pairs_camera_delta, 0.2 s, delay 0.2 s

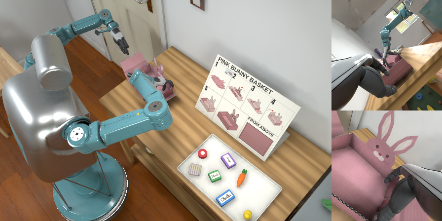R -35 -91 1552, 5 58 82, 81 -50 30, 96, tips 15 -38 105, 21 80 125, 3 122 122. L -219 -319 1666, 39 81 43, -44 -25 86, 20, tips 15 -22 124, 15 -71 125, 6 -43 74. Base. Camera 1268, -8 -56 -83

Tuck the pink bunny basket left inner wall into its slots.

R: position x=+1 y=+5 z=+6 rotation rx=+0.3 ry=+0.8 rz=-0.1 thumb thumb_x=+0 thumb_y=+2 thumb_z=+2 index index_x=+0 index_y=+0 index_z=+1 middle middle_x=+0 middle_y=-8 middle_z=+3 | L: position x=+33 y=+47 z=-7 rotation rx=-2.1 ry=+1.5 rz=-0.3 grip=+1 thumb thumb_x=+0 thumb_y=+0 thumb_z=+0 index index_x=+0 index_y=+0 index_z=+0 middle middle_x=+0 middle_y=+0 middle_z=+0 | base forward=+0 left=+0 turn_left=+0.0
